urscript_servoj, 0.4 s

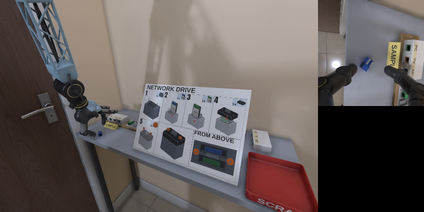R joints -3 49 13 117 26 -12 -11, 722 174 53, 41 15 -90, 91 -14 40, 55, tips 0 -41 176, 30 125 157, 0 38 178, -30 122 159. Torso joints 615. Camera 230 -400 412, 85 37 -37, 37 -93 -8
servoj([-0.0501, 0.8579, 0.2243, 2.0344, 0.4516, -0.2093, -0.1968])
rq_move(162)
set_thumb([0.000, -0.041, 0.176])
set_index([0.030, 0.125, 0.157])
set_middle([0.000, 0.038, 0.178])
set_ring([-0.030, 0.122, 0.159])
set_torso([0.615])

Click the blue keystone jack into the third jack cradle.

servoj([-0.3483, 0.8379, -0.0903, 1.9528, 0.4124, 0.0394, -0.3508])
set_thumb([0.000, -0.042, 0.175])
set_ring([-0.030, 0.126, 0.156])
